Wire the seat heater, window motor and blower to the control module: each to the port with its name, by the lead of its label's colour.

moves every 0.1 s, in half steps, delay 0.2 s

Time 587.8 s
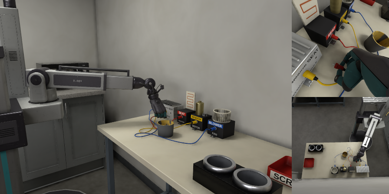C512 R526600581502588548549541423000t518535604i519559604m507532569r492529564l483531556e484543574

R529502527498504500500
R531500523500502500500
R531500521
R529500519
R523500515
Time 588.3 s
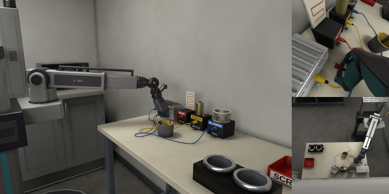C512 R532600587502588547547541421000t518535604i519559604m507532569r492529564l483531556e490543579

R516500511
R510500508
R508500506
R506500504
R506500504t502507496i502492495m500500501
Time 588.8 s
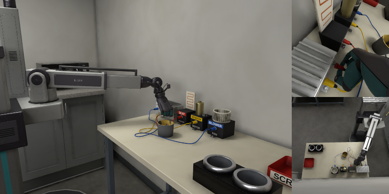C512 R537600590502588547546541421000t518535604i519559604m507532569r492529564l483531556e495543582

hold
Rt502509495i502490494
Rt503510494i502489493
Rt503512493i502487492
Rt503514492i503486490
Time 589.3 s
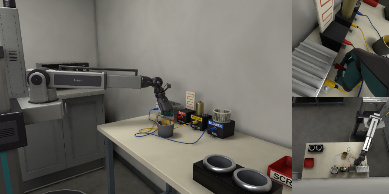C512 R538600590503588547546541421000t517536604i519559603m507532570r492529564l483531556e496543583

R506502506500504500500t503515492i502485490
R510502510500508500500
R512502510500508502500
R514502511
R516502513498502502500
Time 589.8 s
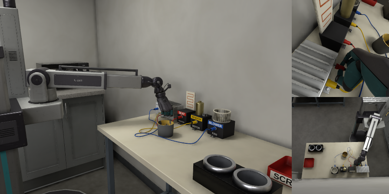C512 R538600591504588547543541419000t516536603i519559603m507532570r492529564l483531556e497543584

R517502515
Rt504514491
R512504512500500500500
hold
hold
